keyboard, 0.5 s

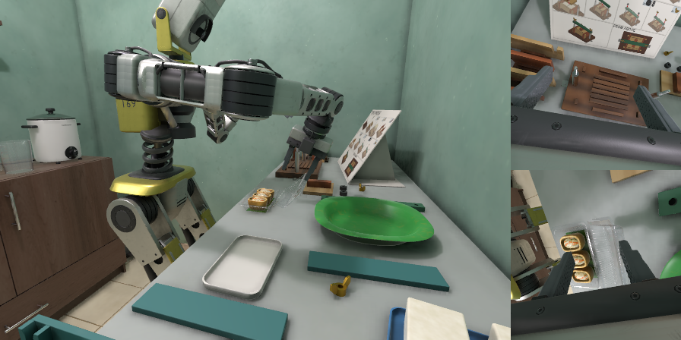R 117 175 723, -31 91 28, 88 39 -29, 61. L 158 28 1225, 73 65 -22, -28 -1 -96, 110. Base. Camera 275, 0 23 97, 100 1 0

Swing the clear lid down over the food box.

R> a75 r28 w24 k3 l10
